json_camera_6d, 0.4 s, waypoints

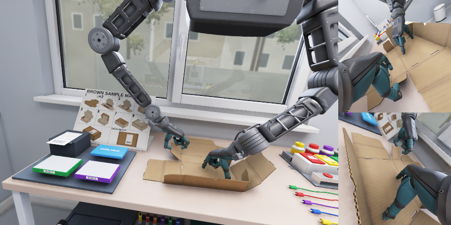R 189 257 633, -10 96 28, -60 -28 75, 74, tips 15 -16 121, 15 104 124, 6 44 74, -10 41 66. L 34 182 734, 4 96 27, -100 2 5, 28, tips 16 -18 106, 16 -78 108, 6 -44 74, -10 -40 66. Base. Camera 1230, 9 -96 -27
{"right": {"position": [0.189, 0.257, 0.633], "rotation": [-0.792, 0.093, -0.603, -0.602, -0.280, 0.748], "gripper": 0.074, "thumb": [0.015, -0.016, 0.121], "index": [0.015, 0.104, 0.124], "middle": [0.006, 0.044, 0.074], "ring": [-0.010, 0.041, 0.066]}, "left": {"position": [0.034, 0.182, 0.734], "rotation": [-0.045, 0.274, -0.961, -0.998, 0.022, 0.053], "gripper": 0.028, "thumb": [0.016, -0.018, 0.106], "index": [0.016, -0.078, 0.108], "middle": [0.006, -0.044, 0.074], "ring": [-0.010, -0.040, 0.066]}, "base": [0.000, 0.000, 0.000]}

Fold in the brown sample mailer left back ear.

{"right": {"position": [0.191, 0.268, 0.634], "rotation": [-0.789, 0.098, -0.607, -0.608, -0.269, 0.747], "gripper": 0.059, "thumb": [0.019, -0.009, 0.122], "index": [0.019, 0.091, 0.127], "middle": [0.006, 0.044, 0.074], "ring": [-0.010, 0.041, 0.065]}, "left": {"position": [0.086, 0.172, 0.732], "rotation": [-0.035, 0.270, -0.962, -0.998, 0.041, 0.048], "gripper": 0.026, "thumb": [0.015, -0.020, 0.105], "index": [0.016, -0.078, 0.108], "middle": [0.006, -0.044, 0.075], "ring": [-0.010, -0.040, 0.066]}, "base": [0.000, 0.000, 0.000]}
